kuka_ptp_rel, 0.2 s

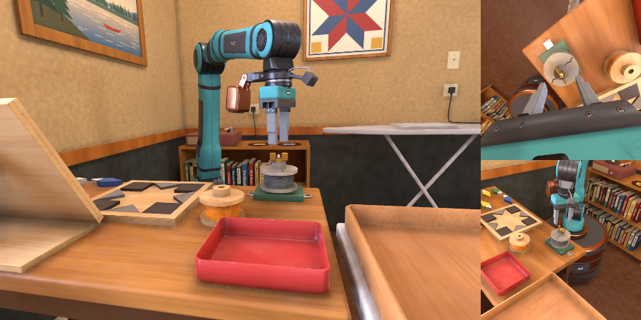R joints -22 6 94 0 80 144, 669 250 948, 0 0 -100, 85 -53 0, 56. Camera 1331 155 1023, -98 0 -19, 1 100 -3

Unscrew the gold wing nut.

PTP_REL {A1 -0.02, A2 0.06, A3 0.29, A4 0.00, A5 -0.34, A6 0.02}
